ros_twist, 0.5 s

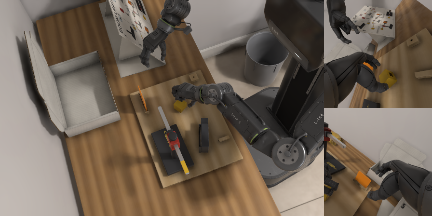R 492 -238 184, 23 25 -94, 97 3 24, 51, tips 13 7 105, 20 71 106, 6 71 106, -9 34 55, -18 33 50. L 455 -107 69, 30 -12 -95, -33 92 -22, 52, tips 13 -7 104, 20 -71 105, 5 -72 105, -9 -34 55, -18 -33 50. Base. Camera 769 477 1289, -17 -43 -89, -87 49 -7

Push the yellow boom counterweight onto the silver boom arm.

right_twist: {linear: {x: 0.000, y: 0.000, z: 0.000}, angular: {x: 0.00, y: 0.00, z: 0.00}}
right_gripper: {position: 0.051}
right_thumb: {thumb_x: 0.000, thumb_y: 0.000, thumb_z: 0.000}
right_index: {index_x: 0.000, index_y: 0.000, index_z: 0.000}
right_middle: {middle_x: 0.000, middle_y: 0.000, middle_z: 0.000}
right_ring: {ring_x: 0.000, ring_y: 0.000, ring_z: 0.000}
right_little: {little_x: 0.000, little_y: 0.000, little_z: 0.000}
left_twist: {linear: {x: 0.006, y: 0.000, z: -0.015}, angular: {x: 0.00, y: 0.00, z: 0.00}}
left_gripper: {position: 0.050}
left_thumb: {thumb_x: 0.000, thumb_y: -0.002, thumb_z: 0.000}
left_index: {index_x: 0.000, index_y: 0.002, index_z: 0.000}
left_middle: {middle_x: 0.000, middle_y: 0.004, middle_z: 0.000}
left_ring: {ring_x: 0.000, ring_y: 0.000, ring_z: 0.000}
left_little: {little_x: 0.000, little_y: 0.000, little_z: 0.000}
cmd_vel: {linear: {x: 0.000, y: 0.000}, angular: {z: 0.000}}
